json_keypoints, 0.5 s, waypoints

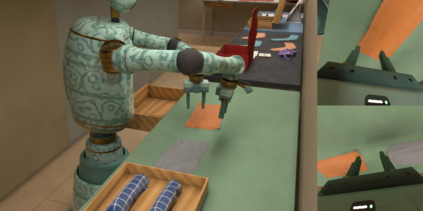R 519 -228 914, -12 5 -99, -42 -91 0, 55. L 438 -64 883, 1 -3 -100, 99 -13 1, 57. Base. Camera 106 -1578 1512, 10 92 -38, 99 -11 0
{"right": {"points": [533.8, -234.1, 1033.2, 534.6, -193.7, 914.2, 503.2, -261.4, 914.4]}, "left": {"points": [437.1, -60.7, 1003.4, 476.0, -68.9, 883.9, 400.0, -59.2, 883.1]}, "base": [0.0, 0.0, 0.000]}

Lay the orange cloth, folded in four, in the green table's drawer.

{"right": {"points": [557.6, -185.0, 1026.5, 559.1, -143.3, 907.5, 526.3, -213.6, 907.7]}, "left": {"points": [433.3, -2.2, 1017.3, 472.1, 6.9, 897.8, 403.2, -26.5, 897.4]}, "base": [0.2, -0.1, 0.000]}
